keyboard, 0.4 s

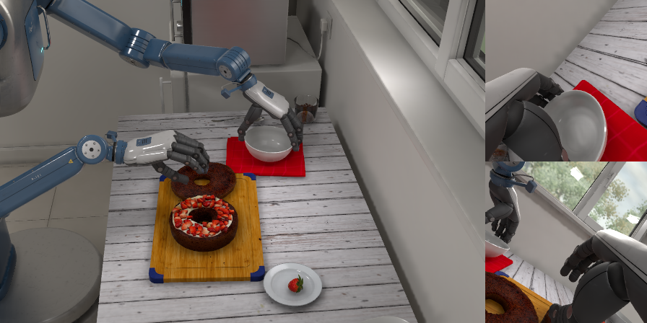R -123 1010 1397, 70 72 4, 71 -70 5, 56, tips 21 28 177, 30 105 178, 6 105 178, -18 106 173, -39 109 155. L 99 1077 1647, -1 100 0, -97 -1 24, 136, tips 21 20 171, 30 -155 174, 6 -152 176, -18 -150 173, -38 -142 149. Camera 1145, 1 57 82, 100 -1 0

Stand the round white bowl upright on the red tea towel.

-
